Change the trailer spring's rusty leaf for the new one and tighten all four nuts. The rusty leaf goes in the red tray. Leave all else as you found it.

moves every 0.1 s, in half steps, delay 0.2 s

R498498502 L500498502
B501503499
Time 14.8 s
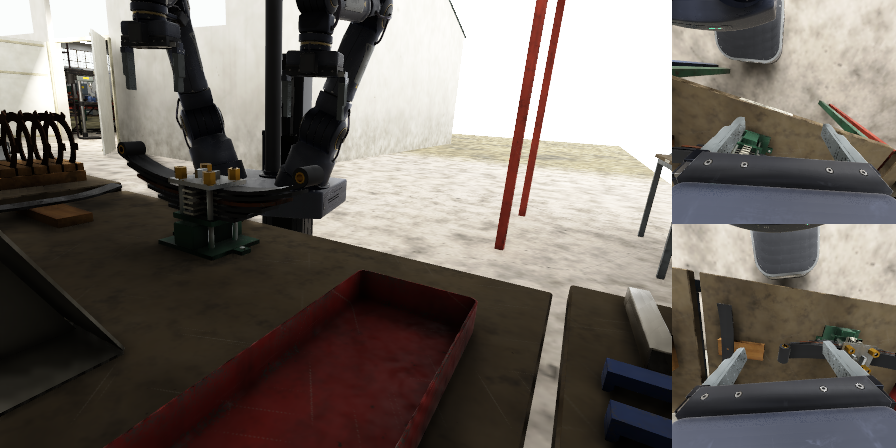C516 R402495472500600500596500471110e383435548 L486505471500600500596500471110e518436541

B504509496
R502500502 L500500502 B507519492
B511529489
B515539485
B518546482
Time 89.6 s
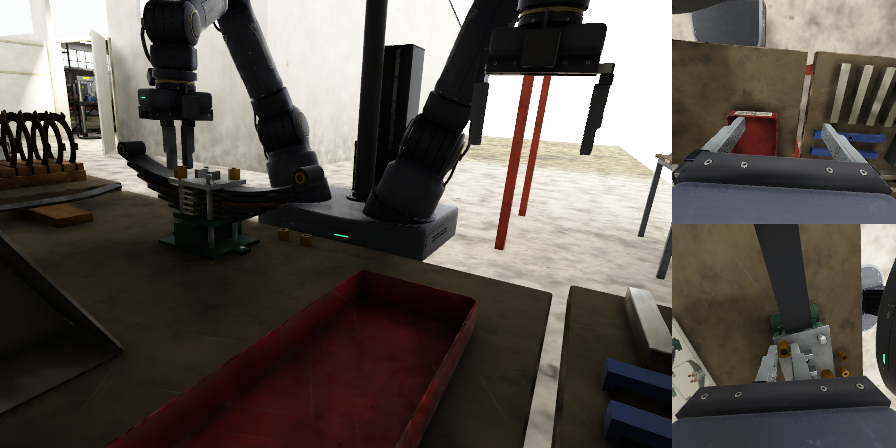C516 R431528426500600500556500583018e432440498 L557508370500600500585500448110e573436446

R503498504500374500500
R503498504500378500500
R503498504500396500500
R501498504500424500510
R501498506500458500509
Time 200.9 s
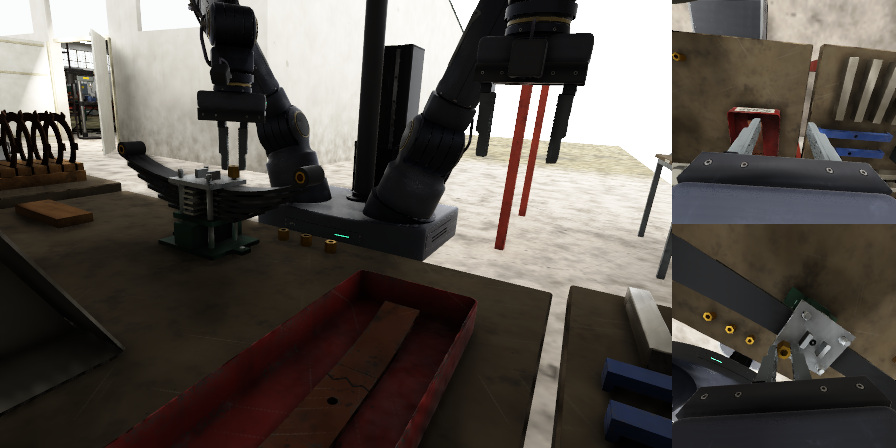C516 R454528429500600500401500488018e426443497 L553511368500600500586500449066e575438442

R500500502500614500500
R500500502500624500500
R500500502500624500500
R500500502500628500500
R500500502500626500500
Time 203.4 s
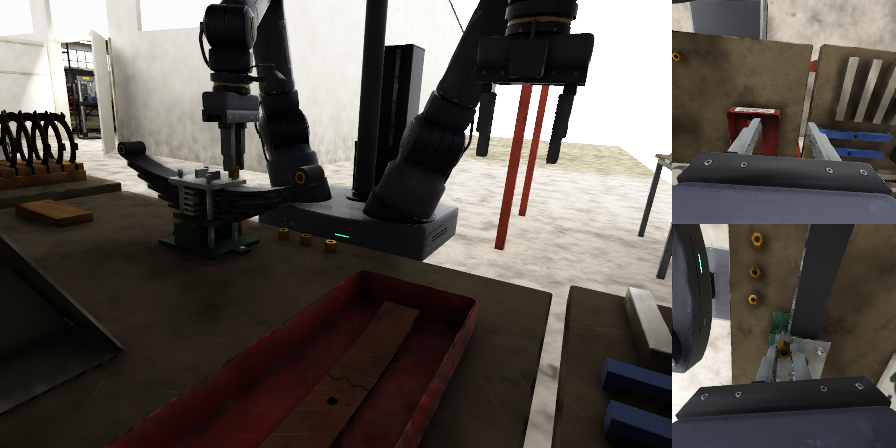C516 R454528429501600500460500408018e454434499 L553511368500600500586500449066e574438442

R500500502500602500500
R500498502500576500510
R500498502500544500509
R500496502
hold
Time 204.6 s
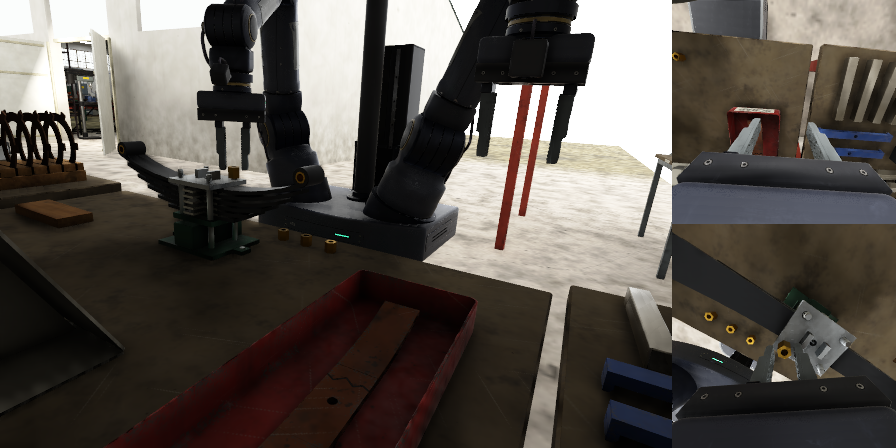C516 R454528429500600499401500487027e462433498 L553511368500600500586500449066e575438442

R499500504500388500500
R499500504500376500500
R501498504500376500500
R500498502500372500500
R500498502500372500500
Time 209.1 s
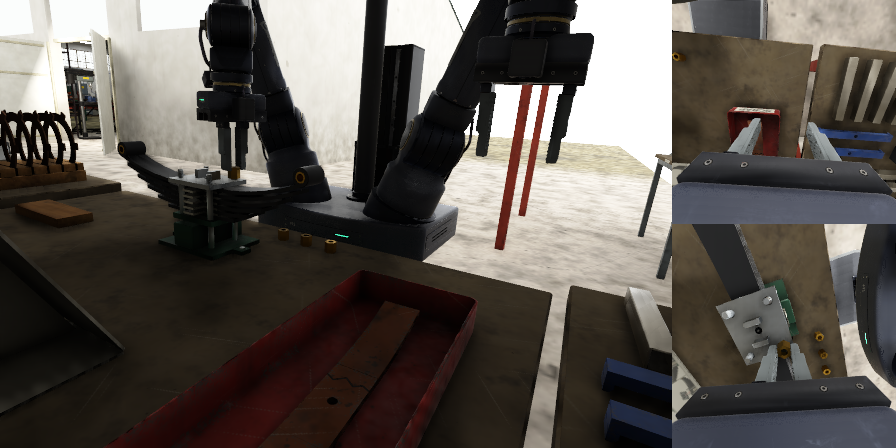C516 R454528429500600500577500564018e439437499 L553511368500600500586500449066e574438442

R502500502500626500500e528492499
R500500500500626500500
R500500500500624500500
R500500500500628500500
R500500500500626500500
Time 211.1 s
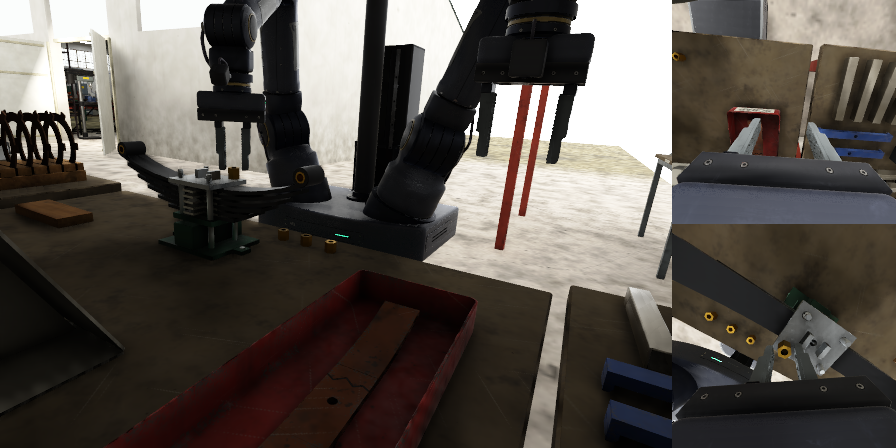C516 R454528429500600500401500487027e462433498 L553511368500600500586500449066e575438442

hold
R499500504498474500500
R499500504498444500500
R499498504500412500500
R500498502500388500500
R500498502500376500500
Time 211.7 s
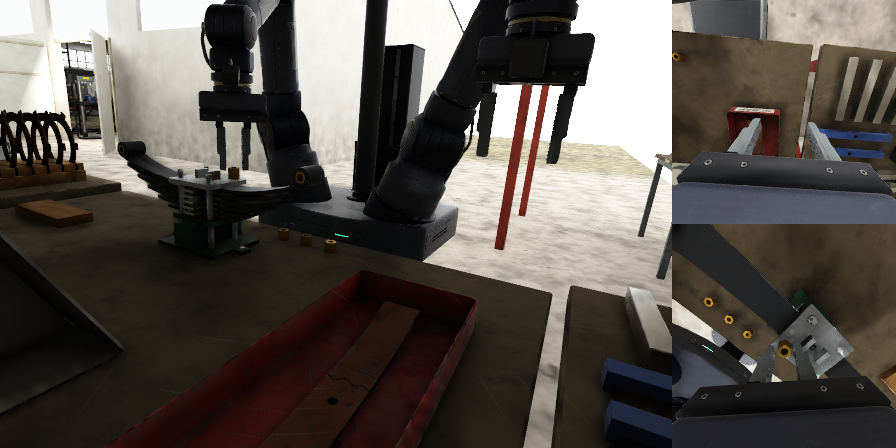C516 R454528429500600499407500462027e460433498 L553511368500600500586500449066e575438442

R500500502500372500500
R500498502500374500500
R498500502500374500500
R498500502500374500500
R499500504500374500500
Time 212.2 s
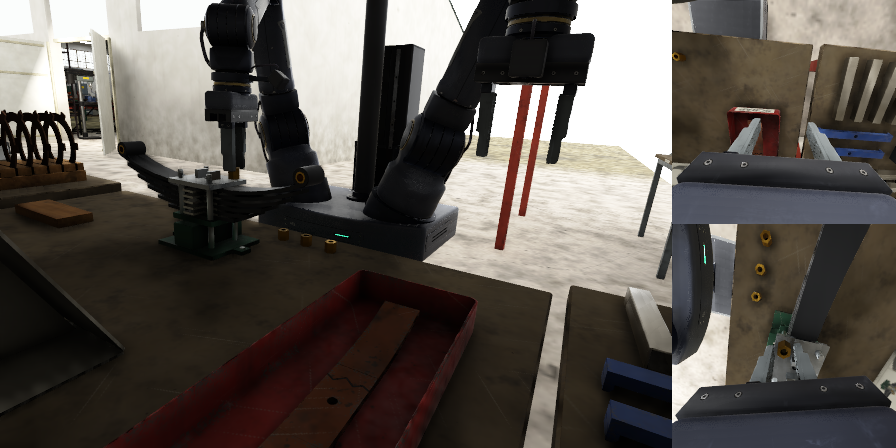C516 R454528429500600500490500400027e453434499 L553511368500600500586500449066e575438442

R500498502500374498500
R500498502500370498500
R500498502500372500500
R501498504500372500500
R499500504500374500500
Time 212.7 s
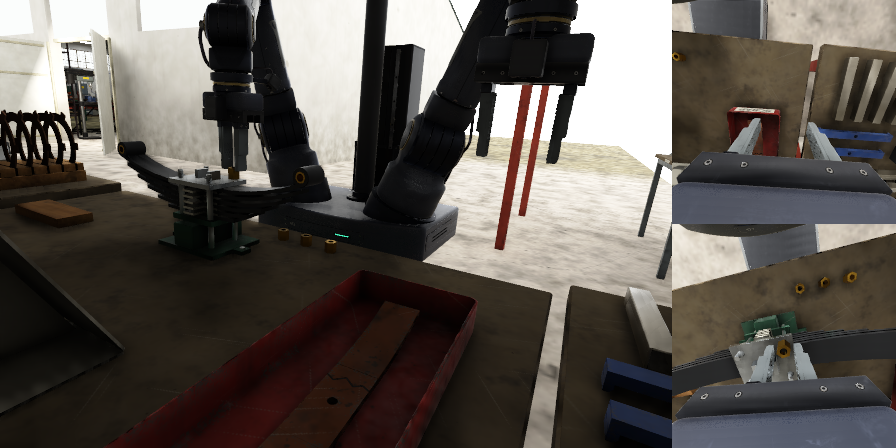C516 R454528429501600500585500448027e446435499 L553511368500600500586500449066e575438442

R498500502500376500500
R500500502500372500500
R500498502500374500500
R500498502500372500500
R498500502498376500500e486504499
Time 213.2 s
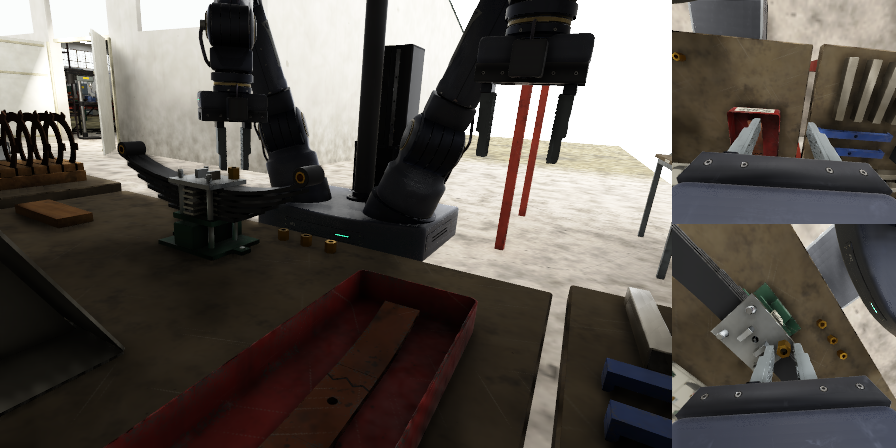C516 R454528429500600501584500554027e440437499 L553511368500600500586500449066e575438442

R500500502500372500500
R500498502500374500500
R500498502500372500500
R498500502500372500500
R498500502500372500500
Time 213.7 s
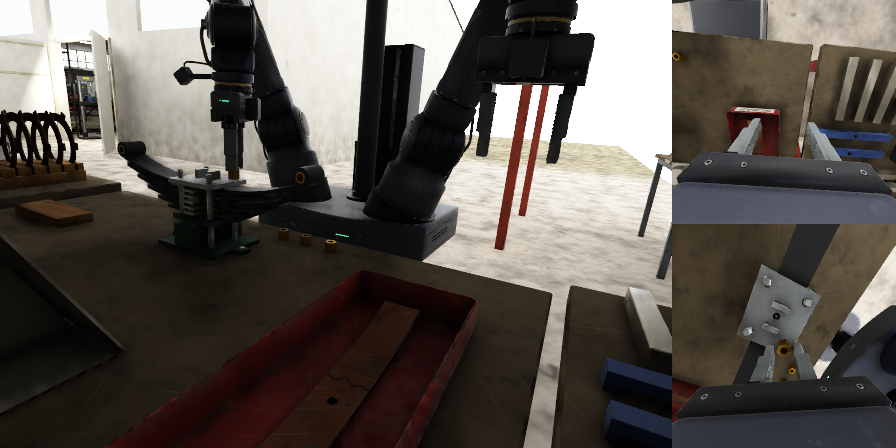C516 R454528429500600500489500599027e435438498 L553511368500600500586500449066e575438442

R498500502500374498500
R500498502500374498500
R500498502500376500485
R500498502498394500500
R500500502498424500500
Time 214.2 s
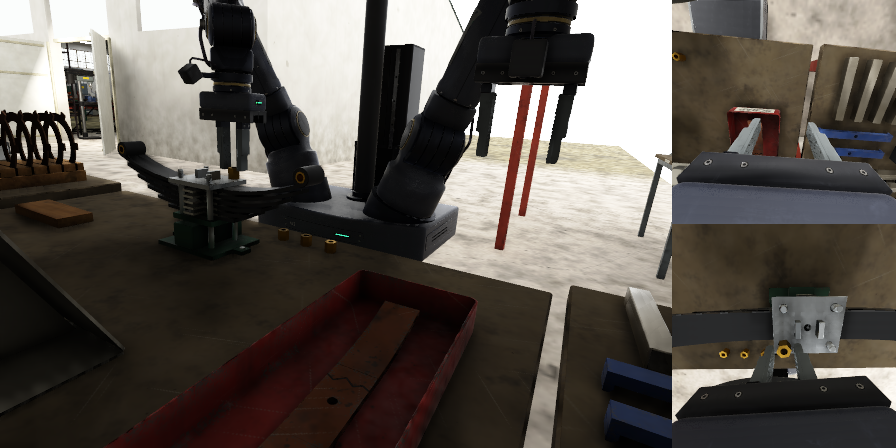C516 R454528429500600500406500533027e429441498 L553511368500600500586500449066e575438442

R501500504500456500500
R500500502500490500500
R500498502500524500500
R500498502500554500500
R500498502500588500493
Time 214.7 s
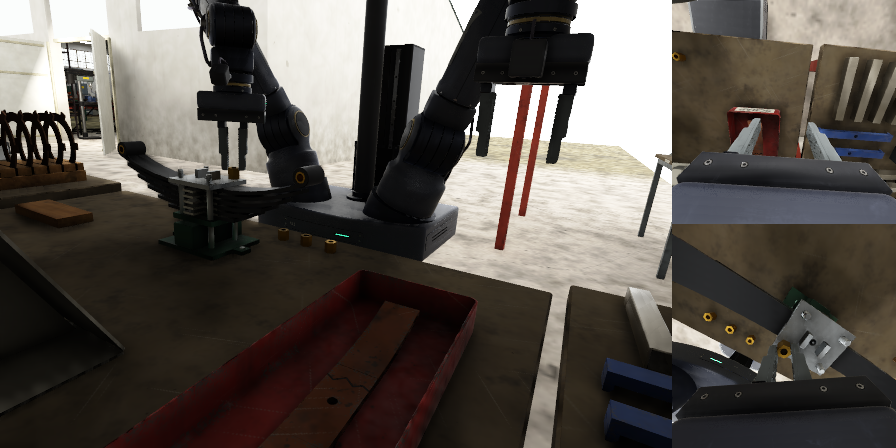C516 R454528429500600499401500490018e426443497 L553511368500600500586500449066e575438442

R500498502500612500504
R500498502500624500500
R500498502500628500500
R500498502500626500500
R500498502500626500500
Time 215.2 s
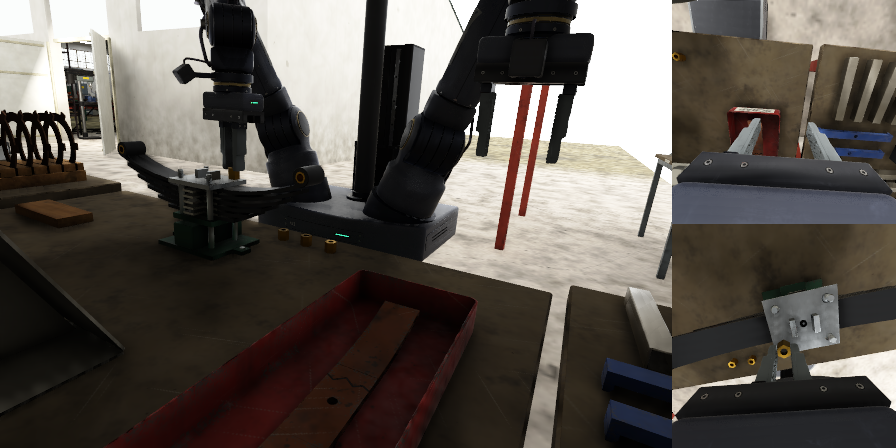C516 R454528429500600500428500570018e430440498 L553511368500600500586500449066e575438442

R500498502500628500500
R500498502500628500500
R500498502500626500500
R500498502500626500500
R500498502500626500500
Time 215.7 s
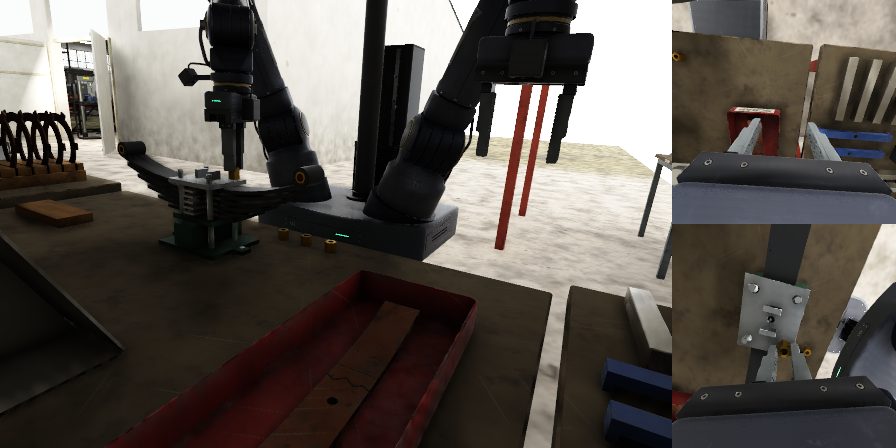C516 R454528429500600500531500595018e436438498 L553511368500600500586500449066e575438442

R500498502500628500500
R500498502500628500500
R500498502500628500500
R500498502500624500500e529494501
R500498502500628500500
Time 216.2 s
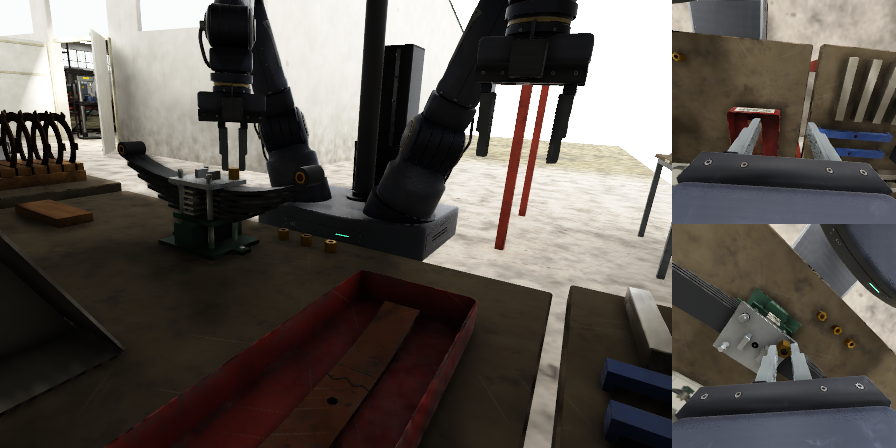C516 R454528429500600500599500514018e441436499 L553511368500600500586500449066e574438442

R500498502500628500500
R500498502500628500500
R500498502500626500500
R500498502500626500500
R500498502500628500500
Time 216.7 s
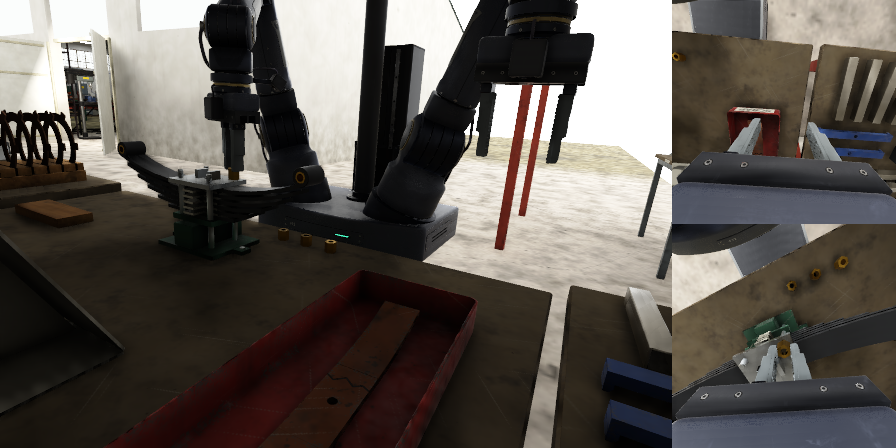C516 R454528429501600500556500417018e447435499 L553511368500600500586500449066e575438442

R500498502500628500500
R500498502500626500500
R500498502500630500500
R500498502500626500500
R500498502500624500500
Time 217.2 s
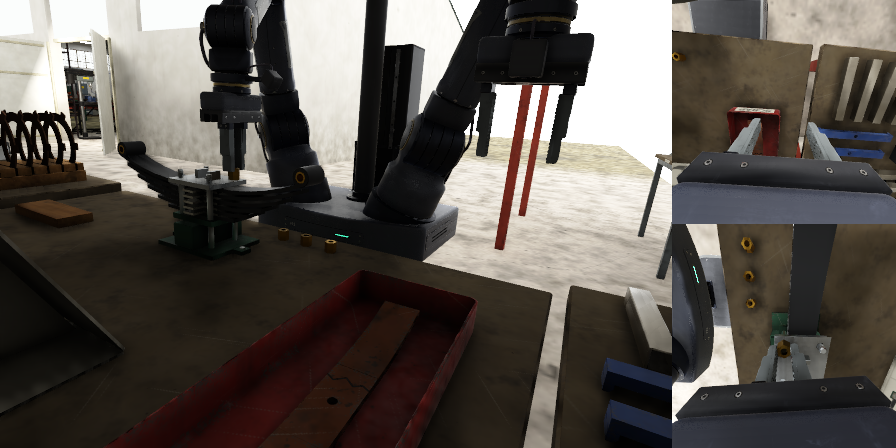C516 R454528429500600500450500413018e454434499 L553511368500600500586500449066e575438442

R500498502500602500500
R500498502500576500510
R500498502500544500509
R500496502
hold
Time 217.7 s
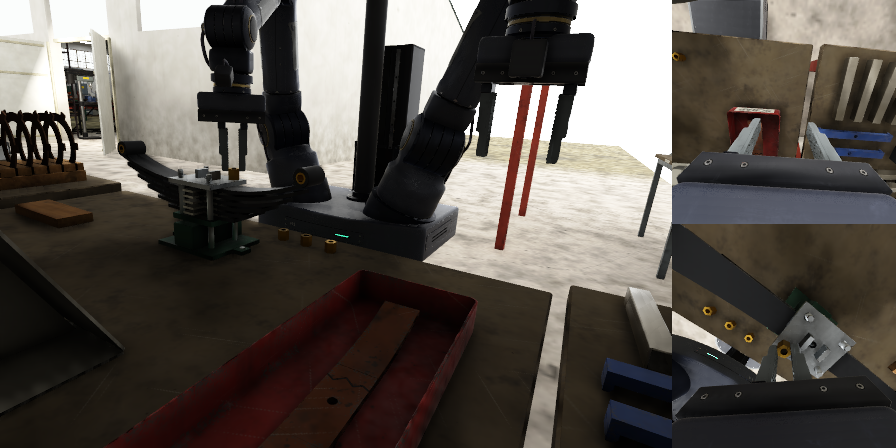C516 R454528429500600500401500484020e461433498 L553511368500600500586500449066e575438442

hold
R499498504500500500500
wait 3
R500482502
R502466502500496500513
R514462501500484500500
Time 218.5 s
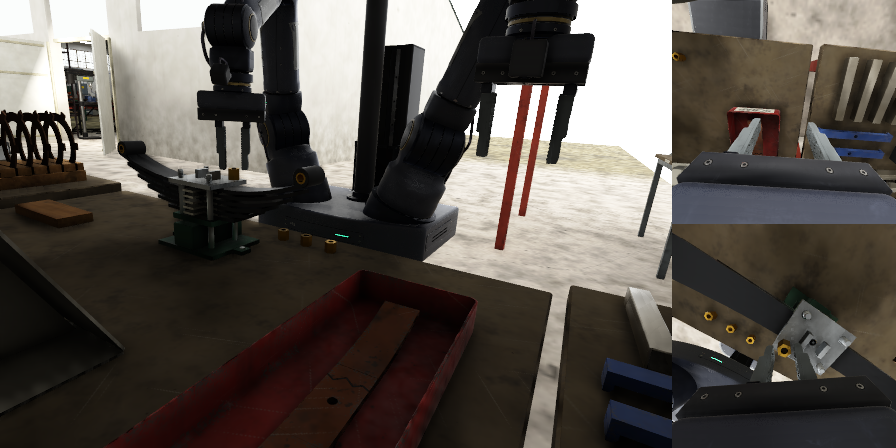C516 R454528429500600500401500487027e462433498 L553511368500600500586500449066e575438442

R533468500500466500500
R557482498500440500500
R578490494500416500500
R594496493500400500500
R602496492500390500500
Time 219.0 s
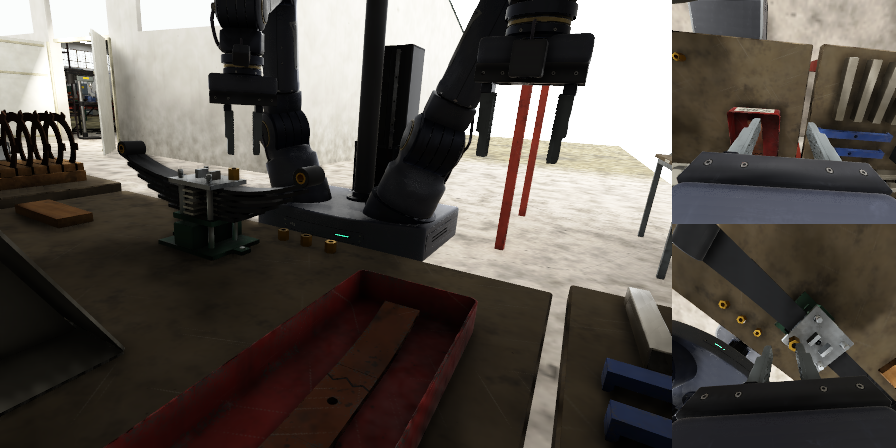C516 R460521428500600500407500464040e462432501 L553511368500600500586500449066e575438442

R604500492500384500500
R602508492500382498500
R586530495500386498500
R566552496500386498500
R546580498500386500500
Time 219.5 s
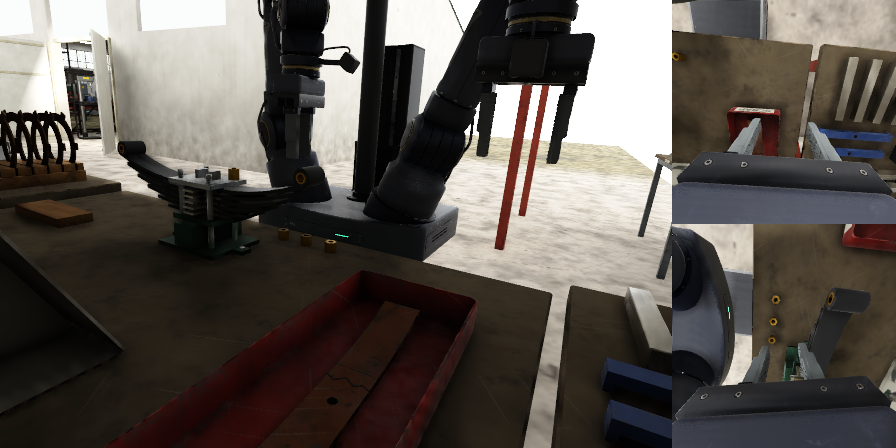C516 R486521425500600500477500403040e465434496 L553511368500600500586500449066e574438442

R533596500500390498500
R523596502500402498500
R514578501500422498500
R509556503500444500500
R507538503498462500500
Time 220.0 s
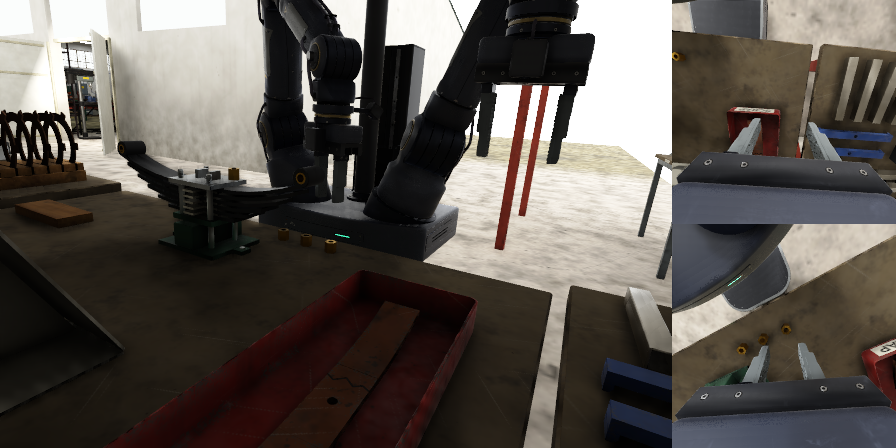C516 R498541424500600501567500426040e467439482 L553511368500600500586500449066e574438442

R502516502498482500500
R500506502
hold
hold
hold
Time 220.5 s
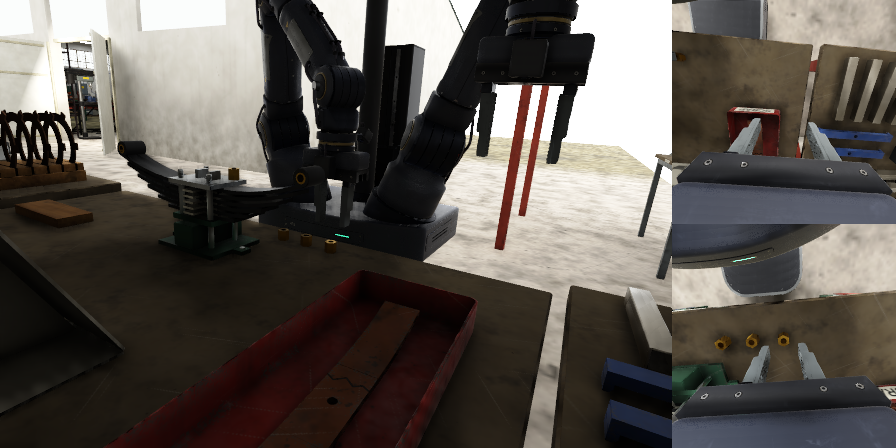C516 R499550424500600500586500449040e467442476 L553511368500600500586500449066e575438442

R500514502500500498492
R500530502
R498538502500500500500
R498534502
R498530502
R498526502
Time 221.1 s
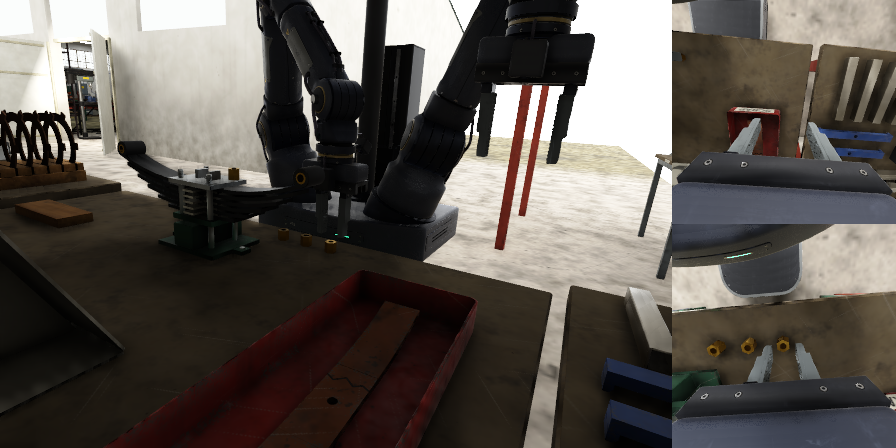C516 R499556424500600500586500449032e468444474 L553511368500600500586500449066e575438442

R498514502
hold
hold
R498500502500500500480
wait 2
R500498502
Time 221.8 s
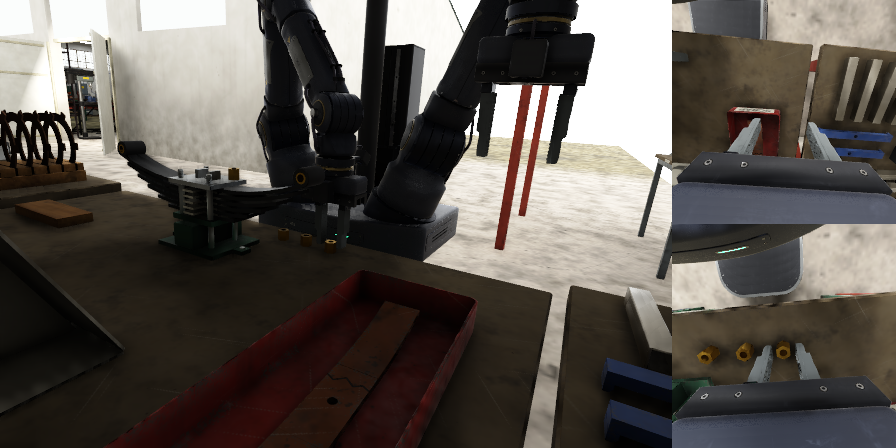C516 R499560424500600500586500448032e469446471 L553511368500600500586500449066e574438442

hold
hold
hold
R498498502500500500493
R498498502500500500504
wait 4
R500482502
R500462502
R498438502500494500500
